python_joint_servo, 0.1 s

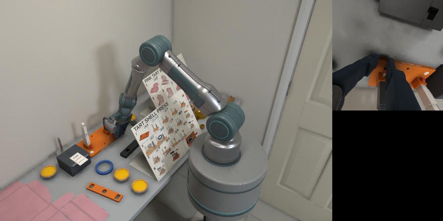R joints 17 51 104 48 13 -44, 616 -136 36, 30 8 -95, 30 94 18, 24. Torso joints 310. Base. Camera -8 939 1119, 24 -76 -60, -96 -30 0
arm.servo_j([0.297, 0.895, 1.822, 0.841, 0.226, -0.768])
arm.gripper.move(0.024)
torso.move(0.310)
base.move(0.000, 0.000, 0.000)

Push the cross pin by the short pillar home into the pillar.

arm.servo_j([0.299, 0.906, 1.789, 0.773, 0.241, -0.699])
